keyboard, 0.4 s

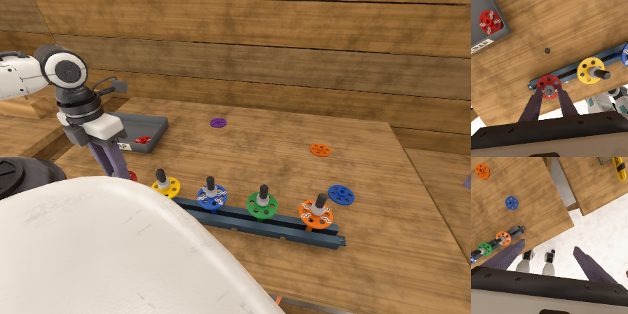R 373 220 148, 0 100 0, 66 0 -75, 128. L -292 390 372, 0 100 0, 90 0 -43, 37. Base. Head 49 42. Camera 513, 0 67 74, 100 0 0

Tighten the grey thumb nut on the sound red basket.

L> f1 q43
